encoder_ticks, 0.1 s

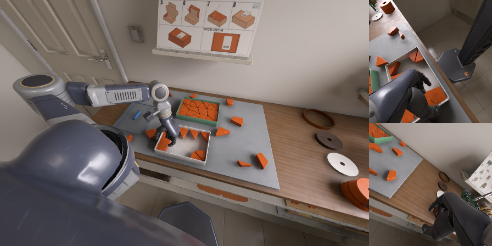R joints 103 83 -76 116 88 -69 3, 383 -378 171, 0 0 -100, 98 18 0, 21, tips 15 21 124, 15 72 126, 6 44 74, -10 40 66, -22 39 59. L joints 77 94 -100 112 109 -78 -40, 301 285 86, -33 33 -88, -18 90 40, 35, tips 15 -13 124, 15 -81 125, 7 -44 74, -10 -40 66, -22 -39 60. Torso joints 570. Base. Head 32 50. Camera 97 41 577, 54 34 -77, 53 -85 0
3218,2988,1185,3373,3049,1264,2078,21,15,21,124,15,72,126,6,44,74,-10,40,66,-22,39,59,2923,3123,915,3319,3291,1157,1590,35,15,-13,124,15,-81,125,7,-44,74,-10,-40,66,-22,-39,60,570,0,0,2048,2416,2616

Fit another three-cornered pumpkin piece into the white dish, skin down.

3218,2988,1185,3373,3049,1263,2078,21,15,21,124,15,73,125,6,43,74,-10,40,66,-21,39,59,2921,3135,940,3320,3312,1139,1599,34,15,-12,124,15,-80,125,7,-44,74,-10,-40,66,-22,-39,60,570,0,0,2048,2417,2616
